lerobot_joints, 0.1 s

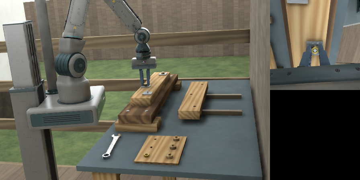R joints -51 15 -40 135 17 35 95, 384 82 134, -1 0 -100, -99 12 1, 17. Torso joints 495. Base. Camera 403 -1550 553, -4 96 -27, 100 2 -8
{"j1.pos": -51.0, "j2.pos": 14.6, "j3.pos": -40.3, "j4.pos": 135.5, "j5.pos": 16.6, "j6.pos": 34.8, "j7.pos": 94.9, "grip.pos": 15, "t1.pos": 494.6, "forward.pos": 0.0, "left.pos": 0.0, "turn_left.pos": 0.0}

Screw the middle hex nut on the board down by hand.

{"j1.pos": -52.5, "j2.pos": 15.2, "j3.pos": -42.2, "j4.pos": 135.5, "j5.pos": 18.3, "j6.pos": 34.8, "j7.pos": 96.9, "grip.pos": 11, "t1.pos": 495.7, "forward.pos": 0.0, "left.pos": 0.0, "turn_left.pos": 0.0}
